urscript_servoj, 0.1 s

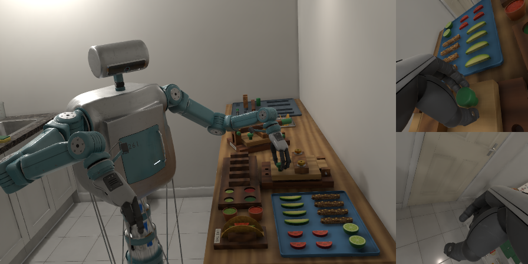R joints 79 63 -58 95 -115 76 -134, 563 -375 276, 3 16 -99, 97 -25 -1, 29, tips 15 17 124, 15 77 125, 6 43 74. L joints 19 48 3 93 63 -75 -25, 485 428 93, 0 0 -100, -90 43 0, 36, tips 15 -21 124, 24 -73 126, 6 -72 126. Torso joints 368. Base. Camera 1216 -787 734, -67 68 -31, 73 67 -11
servoj([1.3857, 1.1011, -1.0152, 1.6594, -2.0000, 1.3262, -2.3366]) # right
rq_move(179) # right
set_thumb([0.015, 0.017, 0.124]) # right
set_index([0.015, 0.077, 0.125]) # right
set_middle([0.006, 0.043, 0.074]) # right
servoj([0.3323, 0.8334, 0.0520, 1.6149, 1.1065, -1.3017, -0.4397]) # left
rq_move(159) # left
set_thumb([0.015, -0.021, 0.124]) # left
set_index([0.024, -0.073, 0.126]) # left
set_middle([0.006, -0.072, 0.126]) # left
set_torso([0.368])
set_base([0.000, 0.000, 0.0000])

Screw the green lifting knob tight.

rq_move(180) # right
servoj([0.3326, 0.8352, 0.0499, 1.6158, 1.1070, -1.3012, -0.4381]) # left
rq_move(176) # left
set_thumb([0.015, -0.026, 0.124]) # left
set_index([0.024, -0.067, 0.126]) # left
set_middle([0.006, -0.066, 0.126]) # left
set_base([0.000, 0.000, -0.0001])
